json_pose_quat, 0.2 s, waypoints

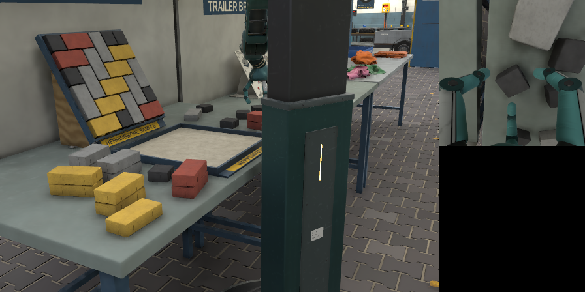R 514 -329 52, 0 0 -100, -17 99 0, 88, tips 0 -52 153, 45 26 153, -45 26 152. Base. Camera -945 791 414, 81 -50 -29, -53 -85 -2
{"arm": {"position": [0.514, -0.329, 0.052], "rotation": [0.001, 0.085, -0.996, 0.000], "gripper": 0.088, "thumb": [0.000, -0.052, 0.153], "index": [0.045, 0.026, 0.153], "middle": [-0.045, 0.026, 0.152]}, "base": [0.000, 0.000, 0.000]}

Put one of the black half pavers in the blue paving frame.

{"arm": {"position": [0.515, -0.326, 0.041], "rotation": [0.001, 0.089, -0.996, 0.000], "gripper": 0.085, "thumb": [0.000, -0.050, 0.153], "index": [0.043, 0.025, 0.153], "middle": [-0.042, 0.025, 0.153]}}
